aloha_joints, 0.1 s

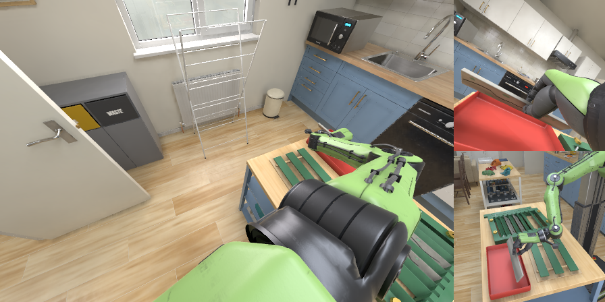R joints -28 69 69 -75 124, 206 -808 132, -13 -60 -79, -25 -75 61, 0, tips 15 36 124, 17 55 124, 7 45 63, -10 43 55. Torso joints 806. Base. Head -35 52. Camera 112 -44 704, 51 -35 -79, -57 -82 0
[-0.489, 1.212, 1.207, -1.314, 2.170, 0.00, 0.015, 0.036, 0.124, 0.017, 0.055, 0.124, 0.007, 0.045, 0.063, -0.010, 0.043, 0.055, 0.806, 0.000, 0.000, 0.000, -0.609, 0.906]

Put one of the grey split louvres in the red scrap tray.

[-0.475, 1.207, 1.094, -1.242, 2.237, 0.00, 0.017, 0.047, 0.121, 0.018, 0.046, 0.121, 0.007, 0.045, 0.063, -0.010, 0.043, 0.055, 0.806, 0.000, 0.000, 0.000, -0.608, 0.906]
